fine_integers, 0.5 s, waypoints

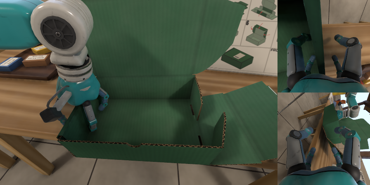R 244 -230 817, 22 95 -21, 88 -10 47, 73, tips 0 -44 124, 44 0 123, 0 43 123, -44 0 123. L 359 174 781, 0 15 -99, -69 71 11, 75, tips 0 44 123, 44 0 123, 0 -44 122, -44 0 123. Base. Head 7 42. Camera 157 10 1051, 74 9 -67, 12 -99 0
24415,-23038,81696,-12785,-16826,-15577,7331,0,-4365,12361,4369,0,12337,0,4307,12321,-4404,0,12322,35870,17361,78127,-11456,28554,2160,7475,0,4400,12328,4447,0,12292,0,-4414,12250,-4447,0,12305,0,0,0,1217,7313

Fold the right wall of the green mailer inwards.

27187,-22734,82612,-6575,-20846,-16958,7584,0,-4373,12358,4381,0,12338,0,4507,12321,-4456,0,12320,35841,17799,76859,-11520,28328,2590,7650,0,4448,12360,4713,0,12493,0,-4588,12448,-4448,0,12307,-3,-3,2,1221,7312
